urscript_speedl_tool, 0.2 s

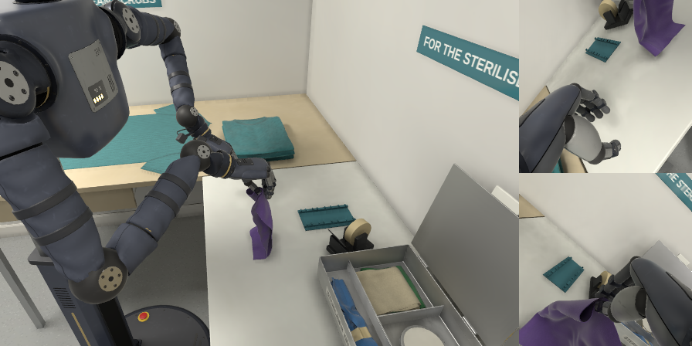R 5 545 731, 32 94 11, 89 -34 31, 0, tips 15 36 126, 21 51 126, 4 49 126, -12 47 122, -27 49 110. L -139 658 984, 0 100 0, -98 0 22, 45, tips 15 -17 124, 21 -77 125, 4 -76 125, -12 -77 121, -28 -80 109. Base. Camera 1611, -1 56 83, 100 1 0

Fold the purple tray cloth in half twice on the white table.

speedl(in_tool([0.010, -0.050, -0.084, -0.34, 0.06, -0.10]), a=5) # right
rq_move(255) # right
set_thumb([0.000, 0.000, 0.000]) # right
set_index([0.000, 0.000, 0.000]) # right
set_middle([0.000, 0.000, 0.000]) # right
set_ring([0.000, 0.000, 0.000]) # right
set_little([0.000, 0.000, 0.000]) # right
speedl(in_tool([0.000, 0.000, 0.000, 0.00, 0.00, 0.00]), a=5) # left
rq_move(137) # left
set_thumb([0.000, 0.000, 0.000]) # left
set_index([0.000, 0.000, 0.000]) # left
set_middle([0.000, 0.000, 0.000]) # left
set_ring([0.000, 0.000, 0.000]) # left
set_little([0.000, 0.000, 0.000]) # left
set_base([0.000, 0.000, 0.00])
